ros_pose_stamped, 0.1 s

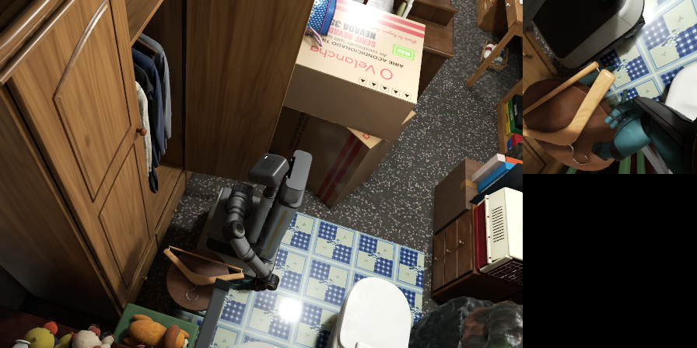R -37 395 503, 97 22 -13, -12 -3 -99, 35, tips 13 16 105, 18 63 106, 3 64 105. Camera -18 1048 2543, 1 -55 -84, -95 -26 16
pose: {position: {x: -0.0375, y: 0.3954, z: 0.5034}, orientation: {x: -0.587, y: 0.468, z: -0.413, w: 0.516}}
gripper: {position: 0.0353}
thumb: {thumb_x: 0.0127, thumb_y: 0.0159, thumb_z: 0.1048}
index: {index_x: 0.0177, index_y: 0.0635, index_z: 0.1055}
middle: {middle_x: 0.0035, middle_y: 0.0641, middle_z: 0.1053}

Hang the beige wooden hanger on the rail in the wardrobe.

pose: {position: {x: -0.0401, y: 0.3878, z: 0.4694}, orientation: {x: -0.576, y: 0.470, z: -0.425, w: 0.516}}
gripper: {position: 0.0357}
thumb: {thumb_x: 0.0126, thumb_y: 0.0152, thumb_z: 0.1047}
index: {index_x: 0.0178, index_y: 0.0627, index_z: 0.1055}
middle: {middle_x: 0.0034, middle_y: 0.0638, middle_z: 0.1053}
